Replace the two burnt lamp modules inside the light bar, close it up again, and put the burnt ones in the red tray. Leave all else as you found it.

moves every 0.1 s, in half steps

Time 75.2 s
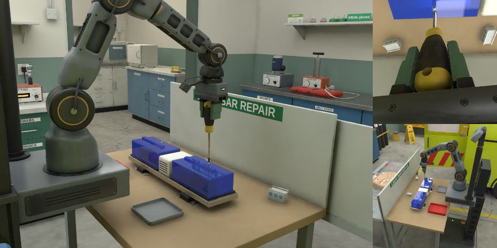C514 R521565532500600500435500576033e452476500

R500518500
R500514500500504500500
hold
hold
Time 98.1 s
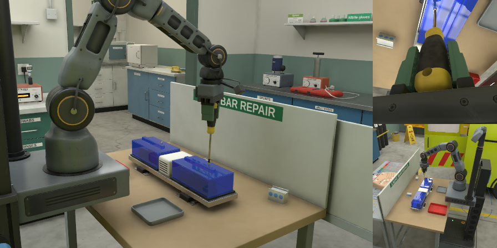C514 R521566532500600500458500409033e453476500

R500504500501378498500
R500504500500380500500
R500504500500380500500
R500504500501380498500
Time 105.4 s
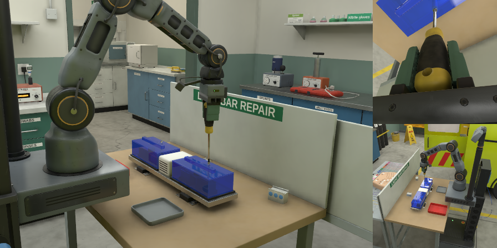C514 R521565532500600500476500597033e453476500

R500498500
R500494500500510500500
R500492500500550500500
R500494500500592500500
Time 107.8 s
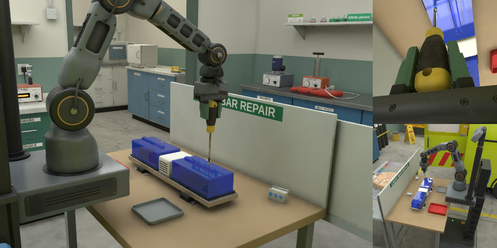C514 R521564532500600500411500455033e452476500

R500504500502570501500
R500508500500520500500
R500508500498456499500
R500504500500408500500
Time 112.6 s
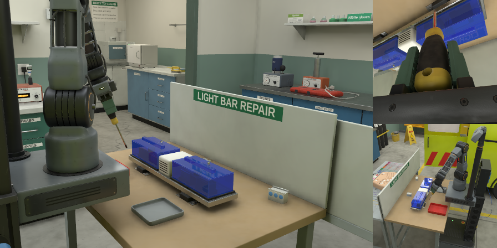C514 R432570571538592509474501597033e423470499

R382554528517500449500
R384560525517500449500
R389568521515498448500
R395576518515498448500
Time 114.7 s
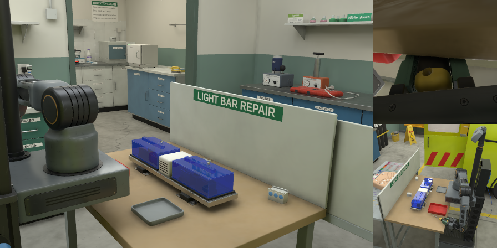C514 R386625579596509528472500596038e366544539

hold
R501500498
hold
hold
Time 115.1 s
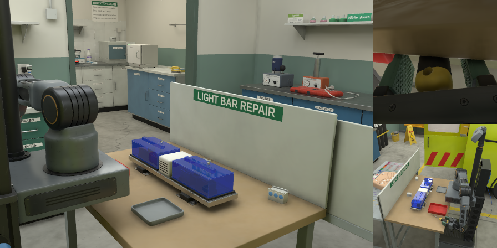C514 R386625579596509528472500596062e366544539

hold
hold
R502476501
R502454501500502500500
R502454497500516504500
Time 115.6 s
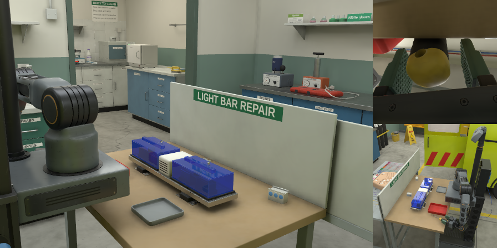C514 R386620579596510527472500596062e366540539

R507464493498534511470
R515456491497560520500
R524444487499582528500
R536442487506594532500
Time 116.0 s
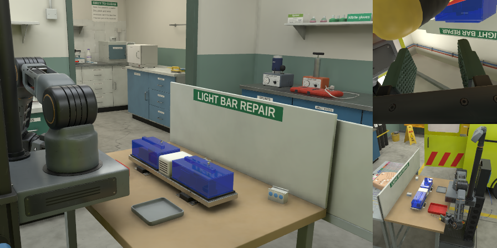C514 R390609577594526480521499598051e373531544

R544446489511600532500
R551454494517604529500
R556462497524604526500
R558470501527604521500
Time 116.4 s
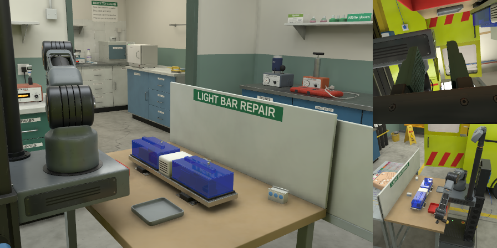C514 R401600575549550429583499556032e395518553

R561474504530602516500
R563478508533602511500
R565482512535602505500
R566488515533602497500
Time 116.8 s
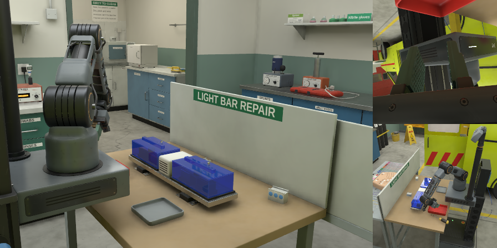C514 R414596577488570429599500483032e419504551

R568490519532602489500
R573492519531600484500
R577494519527600479500
R581498521523600474500
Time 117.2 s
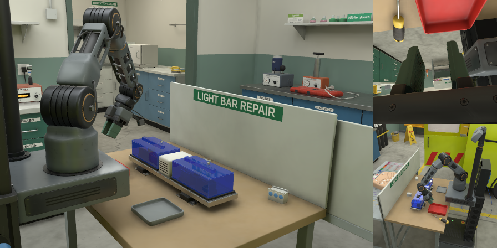C514 R430594581459585468560499420032e435492541

R583498521519602469500
R585500519511602467500
R588502517505600465500
R589504515499600464500
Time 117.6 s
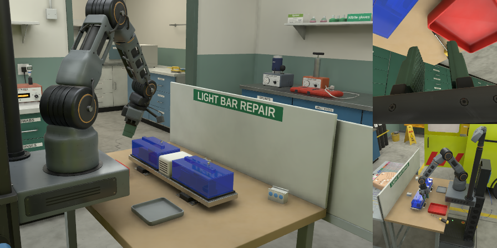C514 R449595585471596502489499401032e441485530

R589504512491600464500
R585506510487598468500
R579508509483590473500
R561506507484568481500
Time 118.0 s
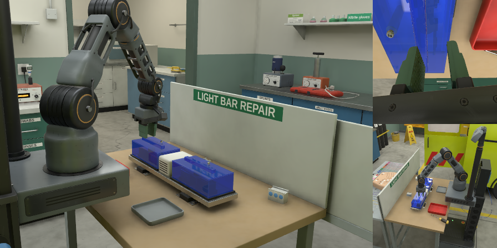C514 R466596586495600504428499431032e443485530

R540504503487546487500
R518504502493524493500
hold
R500500500
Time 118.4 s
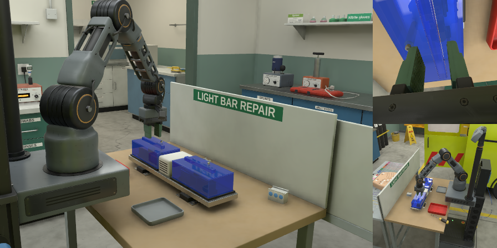C514 R470596587500600500418500443032e444487532

hold
hold
R500508500500498500500
R500516500
R500526500500498500500
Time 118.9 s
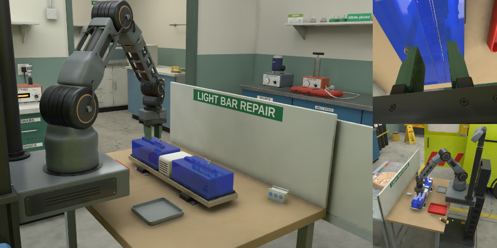C514 R470598587500600500419500442032e445488532

R500530500
R500526500500498500500
R501518498500498500479
hold
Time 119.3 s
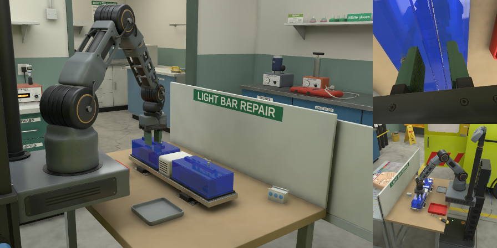C514 R470603587500600500419500441032e446490535

R500502500
R500500500
hold
hold
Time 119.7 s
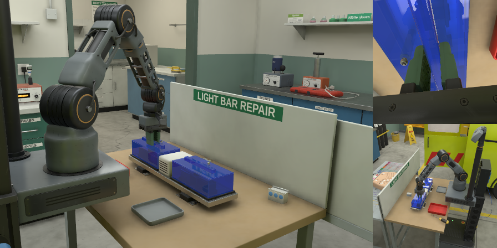C514 R470603587500600500419500441016e446491535

hold
hold
R500500500500500500494
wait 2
R500490500500500500505
R500484500
R500486500
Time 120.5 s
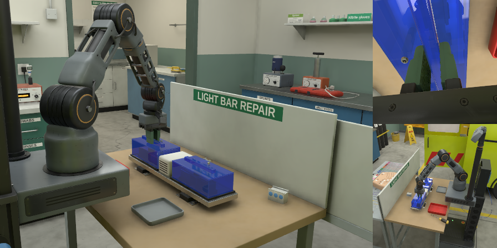C514 R470602586500600500419500441016e446490534

hold
R500496500
hold
R500498500
hold
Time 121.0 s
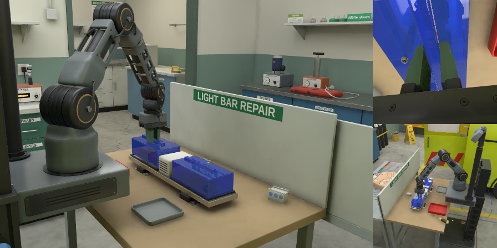C514 R470601587500600500419500441016e445489534

hold
hold
R500466500500500500504
R500434500
R500420500
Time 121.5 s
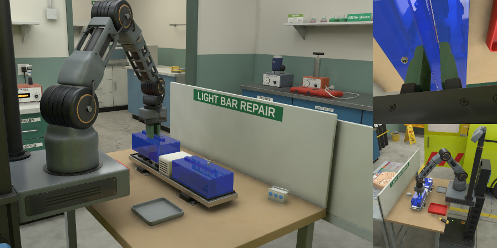C514 R470597587500600500419500441016e444486531

R502426501
R508450514
R515476528
R531492557
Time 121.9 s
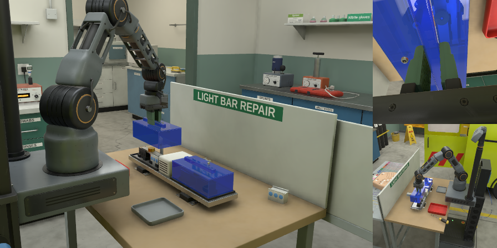C514 R472584589500600500419500441016e443484528

R546496582
R558512601
R562530606
R559558595
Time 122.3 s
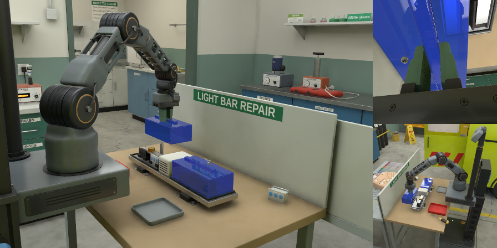C514 R483586609499600499419499441016e450499541

R552578576
R537590551
R522590530
R511570513
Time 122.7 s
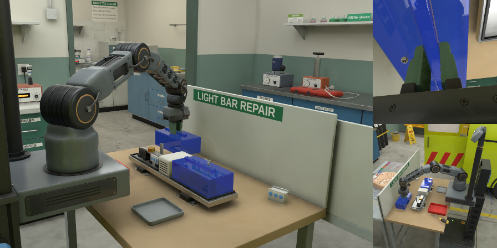C514 R491604621499600499419499441016e456520552

R504546505
R502530501
R501526498
R500514500
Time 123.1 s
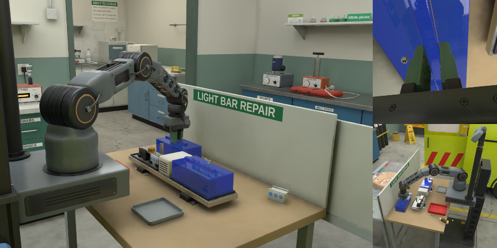C514 R492612622500600500419500441016e457526554

R498504499
hold
hold
R500498500
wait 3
R500500500500500500519
hold
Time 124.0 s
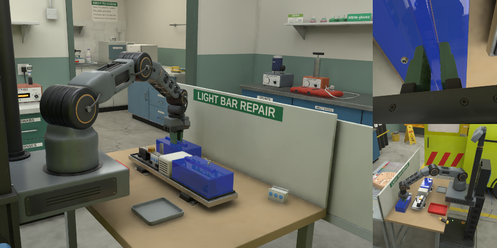C514 R492613622500600500419500441016e457526554

hold
hold
hold
hold
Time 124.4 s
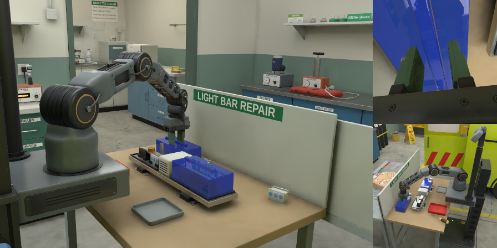C514 R492613622500600500419500441035e457526554

hold
hold
R500482500
R498466496
R489460479500506500500
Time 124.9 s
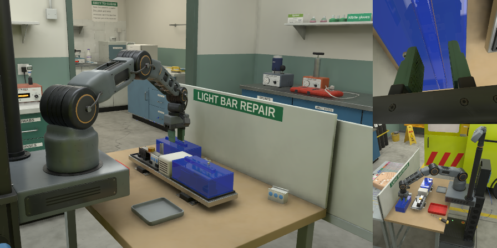C514 R492610622500600500419500441035e457524553

R478466459500514500500
R461468429500524500500
R445472403500530500500
R430478389500534500500
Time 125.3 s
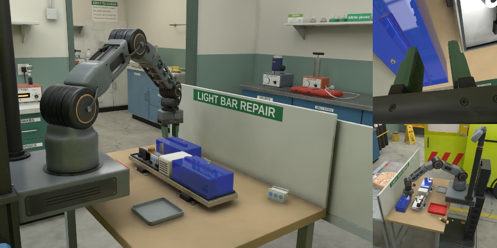C514 R484602608500600500411500454035e452504545

R424490390498536499500
R432502412497530501500
R447510437499522502500
R470510468
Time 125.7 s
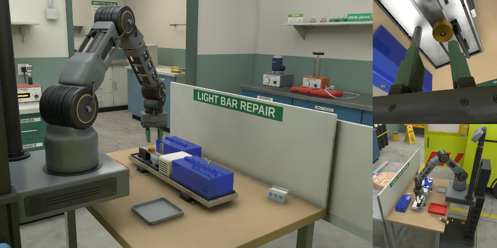C514 R470602589500600500403500475035e445491535

hold
R500502500
hold
hold
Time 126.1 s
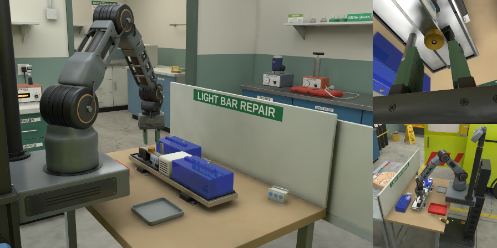C514 R468603588500600500403500476035e445490535

R501506498500502500500
R501514494
R501522491
R502528489
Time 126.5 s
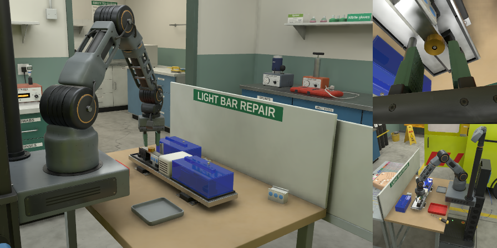C514 R469605586500600500403500477035e446491536

R501528494
R501520498500500500480
hold
R500502500
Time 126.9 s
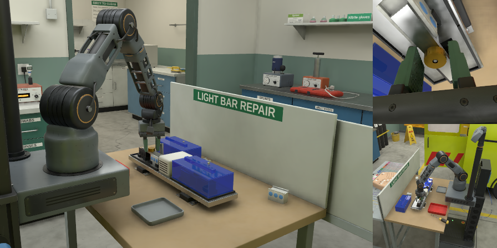C514 R469610586500600500403500477034e447493538

hold
hold
hold
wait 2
R501500498500454500500
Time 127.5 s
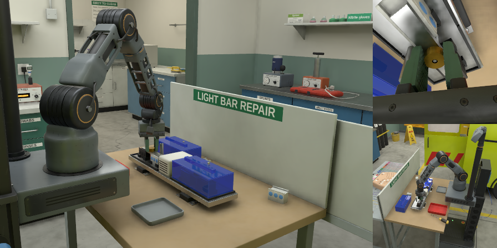C514 R469610586500600500403500477023e447493538

R501500498500408500500
R501500498500388500500
R501500498500386500500
R501500498500386500500
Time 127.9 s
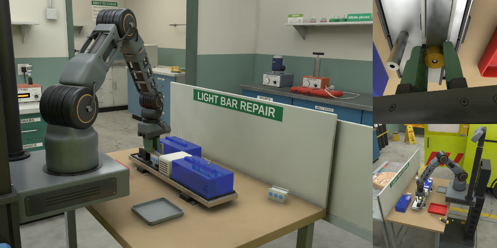C514 R469610586500600500435500424023e447493538

R501500498501386498500
R501500498501386498500
R501500498500386500500
R500500500500386500500
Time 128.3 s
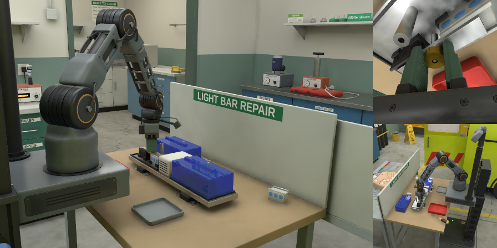C514 R469610586500600500524500403023e447493538

R502500501500388500500
R502500501500388500500
R502500501501386498500
R502500501501386498500
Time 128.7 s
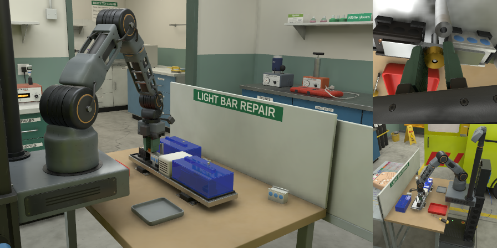C514 R469610586500600500588500452023e447493538

R502500501500388500500
R502500501500388500500
R500500500500386500500
R500500500500386500500
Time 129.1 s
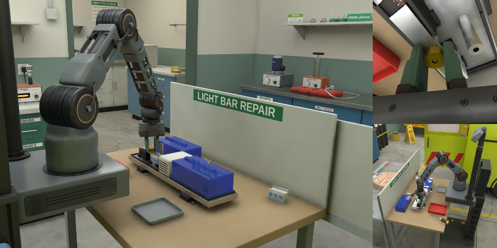C514 R469610586500600499595500533023e447493538

R500500500500388500500
R500500500500388500500
R500500500500386500500
R500500500500386500500
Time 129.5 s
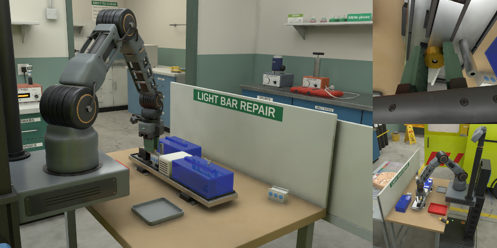C514 R469610586500600499549501587023e447493538

R500500500500388500500
R500500500500388500500
R500500500500388500500
R500500500500386500500
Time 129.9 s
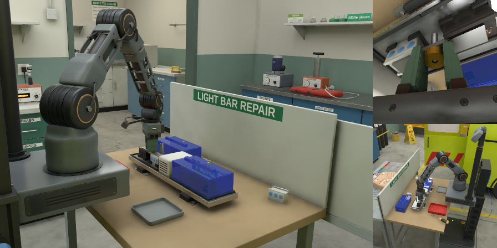C514 R469609586500600499459501591023e447493538

R500500500500394500511
R501500498500430500500
R501500498500478500500
R500500500500540500500
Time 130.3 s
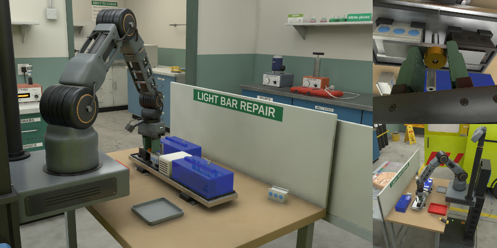C514 R469610586500600499420501559031e447493538

R500498500500590500500
R500500500500612500500
R500500500500614500500
R500500500500614500500
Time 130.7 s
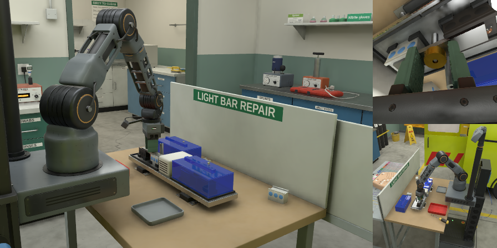C514 R469609586500600499481501598034e447493538

R500500500500614500500
R500500500500616500500
R500500500500616500500
R500500500500614500500
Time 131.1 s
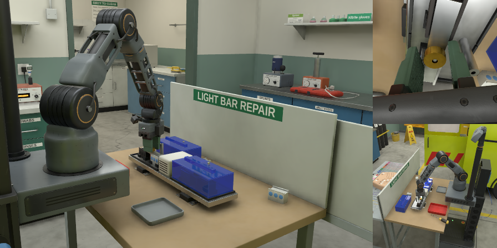C514 R469609586500600499561500579034e447493538

R500500500500614500500
R500500500500616500500
R500500500500616500500
R500500500500614500500
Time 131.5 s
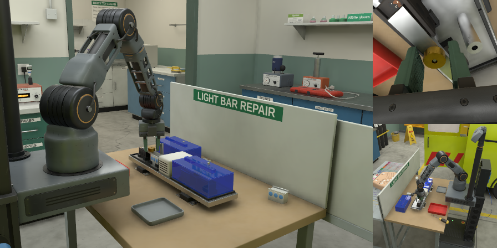C514 R469609586500600500600500507034e447493538

R500500500500614500500
R500500500500614500500
R500500500500614500500
R500500500500614500500
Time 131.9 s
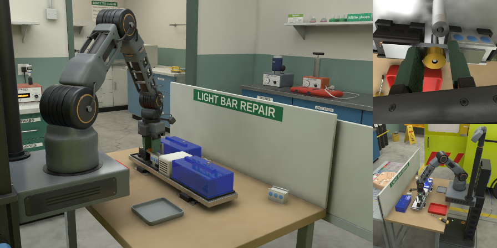C514 R469610586500600499572499430034e447493538

R500498500500616500500
R500498500500616500500
R500500500502614501500
R501500498502614501500
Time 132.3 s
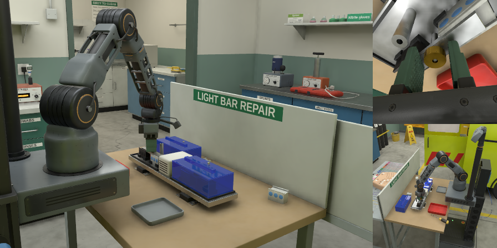C514 R469609586500600500495500400034e447493538

R501500498500614500500
R500500500500614500500
R500500500500616500485
R500500500500616500500
